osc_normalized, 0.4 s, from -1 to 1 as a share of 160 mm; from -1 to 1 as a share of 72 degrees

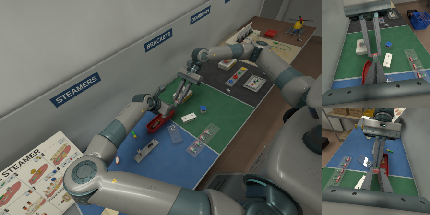R 578 -50 139, -2 73 -68, 100 1 -2, 23. L 576 -12 116, 0 -68 -73, -100 -2 1, 5. Base. Camera 173 387 786, 51 -40 -76, -70 -70 -11

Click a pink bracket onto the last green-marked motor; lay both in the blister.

[0.002, 0.020, -0.021, 0.000, 0.000, 0.000, 1.00, -0.002, -0.020, 0.020, 0.000, 0.002, 0.006, 0.99, 0.000, 0.000, 0.000]
